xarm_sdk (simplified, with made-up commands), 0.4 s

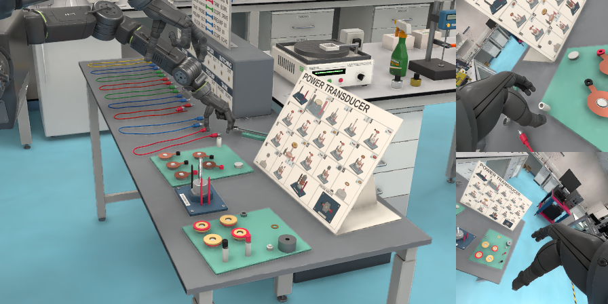R 463 -330 460, 0 0 -100, 100 0 0, 81, tips 13 -11 103, 20 89 104, 5 90 105, -8 34 56, -18 32 50. L 649 246 70, 0 0 -100, -97 26 0, 50, tips 13 -8 105, 20 -70 106, 6 -70 105, -8 -34 55, -18 -32 50. Base. Camera 359 -1416 753, 17 89 -41, 98 -18 2
right.set_servo_cartesian([463.0, -329.9, 459.9, -179.9, -0.1, 90.0])
right.set_gripper_position(850)
right.move_thumb(12.6, -10.6, 103.2)
right.move_index(19.8, 88.9, 104.3)
right.move_middle(5.2, 89.6, 105.3)
right.move_ring(-8.3, 33.6, 55.9)
right.move_little(-18.3, 32.3, 50.3)
left.set_servo_cartesian([649.2, 245.9, 70.3, -180.0, -0.3, -104.9])
left.set_gripper_position(524)
left.move_thumb(12.6, -7.9, 104.6)
left.move_index(20.2, -70.3, 105.5)
left.move_middle(5.7, -70.0, 105.3)
left.move_ring(-8.0, -34.2, 55.4)
left.move_little(-17.6, -32.4, 50.3)
base.move(0.0, 0.0, 0.0)

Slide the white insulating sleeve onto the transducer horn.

right.set_servo_cartesian([463.4, -329.7, 459.9, -179.9, -0.1, 90.0])
right.move_thumb(12.5, -10.3, 103.3)
right.move_index(19.9, 89.0, 104.3)
right.move_middle(4.8, 89.6, 105.3)
right.move_ring(-8.4, 33.9, 55.7)
right.move_little(-18.1, 32.3, 50.2)
left.set_servo_cartesian([651.5, 245.2, 68.2, -180.0, -0.2, -104.8])
left.set_gripper_position(455)
left.move_thumb(12.6, -13.4, 104.6)
left.move_index(20.2, -65.3, 105.5)
left.move_middle(5.7, -64.5, 105.3)
left.move_little(-17.4, -32.4, 50.4)
